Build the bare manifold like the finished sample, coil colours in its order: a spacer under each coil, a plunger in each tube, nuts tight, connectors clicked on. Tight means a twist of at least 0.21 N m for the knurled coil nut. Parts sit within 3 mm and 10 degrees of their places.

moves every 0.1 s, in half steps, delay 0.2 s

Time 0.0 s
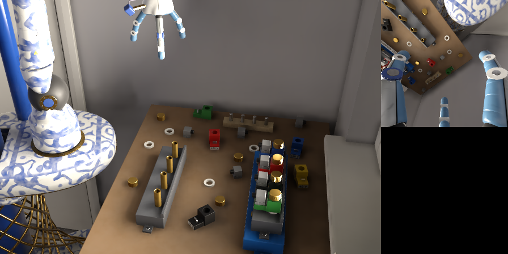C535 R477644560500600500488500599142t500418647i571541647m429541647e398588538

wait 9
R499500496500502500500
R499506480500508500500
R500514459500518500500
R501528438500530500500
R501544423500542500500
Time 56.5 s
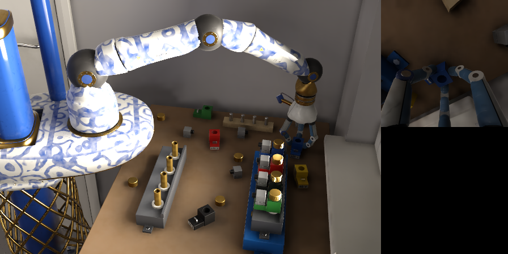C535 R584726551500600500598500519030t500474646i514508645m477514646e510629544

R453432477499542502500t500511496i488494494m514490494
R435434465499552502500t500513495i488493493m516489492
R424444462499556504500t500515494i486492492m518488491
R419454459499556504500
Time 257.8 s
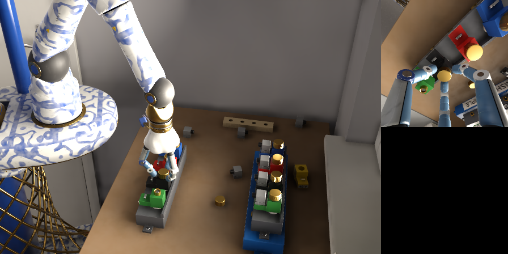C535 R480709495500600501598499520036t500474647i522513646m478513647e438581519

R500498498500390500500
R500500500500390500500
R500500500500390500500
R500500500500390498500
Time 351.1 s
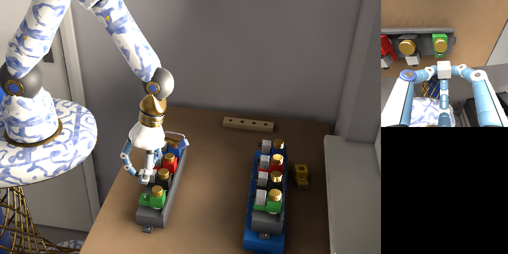C535 R467698479479597486436475427025t500478646i518510646m484508646e431579517

hold
hold
hold
hold
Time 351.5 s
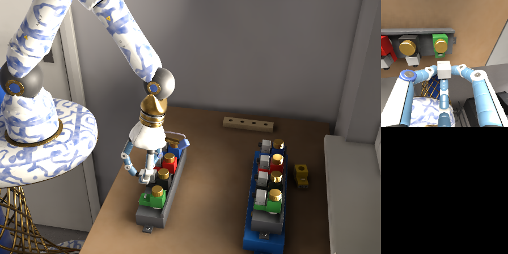C535 R467698479478597486436475427025t500478646i518510646m484508646e431579517

R500476500
R500458498
R500466498
R499494496t501515493
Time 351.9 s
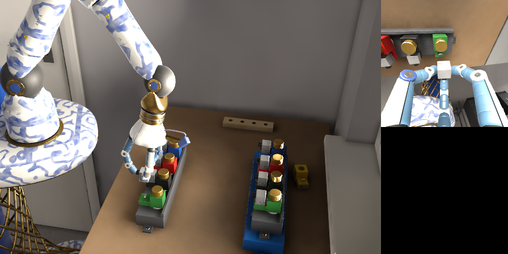C535 R468695480478597486436475427025t500478646i518510646m484508646e430578517

R501540498t501515493m504495498
R501574498t501515493
R502576500t501516493i488487492m506495497
R500556500t501517492i486485491m508493496
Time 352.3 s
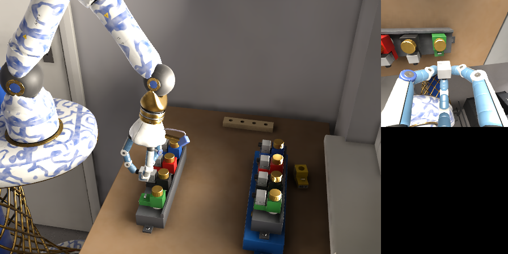C535 R467698479478597486436475427025t500478646i518510646m484508646e429578517

R498530500t501519491i485484489m510492494
Rt501519491i484484489m511491494
Rt501516492i487485491m507494496
Rt501513494i489487493m504496498
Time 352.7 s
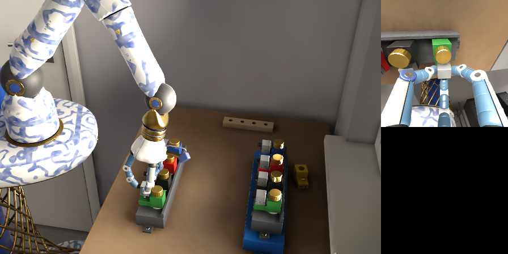C535 R467708479478596486436475427024t500478646i518510645m484508646e438584516

R500500500t501514494
R498500500508500498500t501515493
R496500499514500497500t501515493
R495500497515502496500
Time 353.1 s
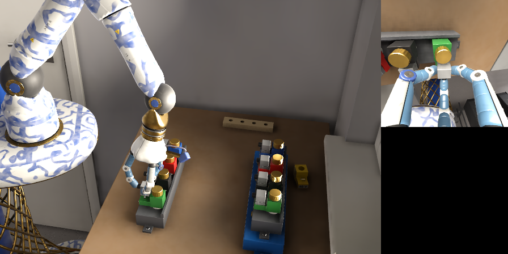C535 R467708479478597486436475427025t500478646i518510646m484508646e438584516

R498500499516502498500
hold
hold
hold
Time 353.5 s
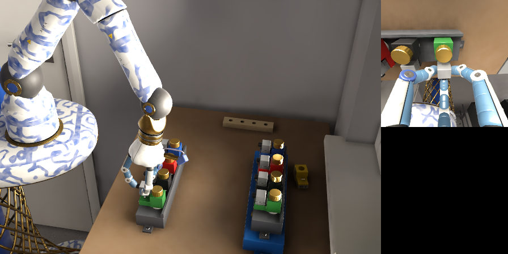C535 R467708479480598497435485425025t500478646i518510646m484508646e436583511

R500504500
R500508500499500502500
R500510500
R500512500
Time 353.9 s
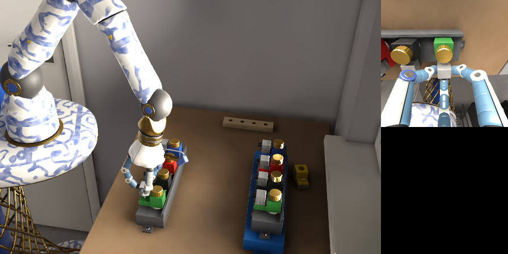C535 R467709479480598497435485425025t500478646i518510646m484508646e436583510

R500514500
R500514500
R500516500t501516493m506495497
R500518500t501516493i487485491m508493496
